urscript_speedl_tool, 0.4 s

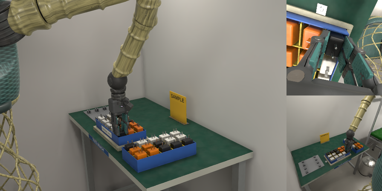R -134 591 1425, -2 100 -1, -88 -2 -48, 29. Base. Camera 674, -2 29 96, 100 5 0

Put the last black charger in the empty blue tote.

speedl(in_tool([0.000, 0.001, 0.013, 0.00, 0.00, 0.00]), a=5)
rq_move(213)
set_base([0.000, 0.000, 0.000])
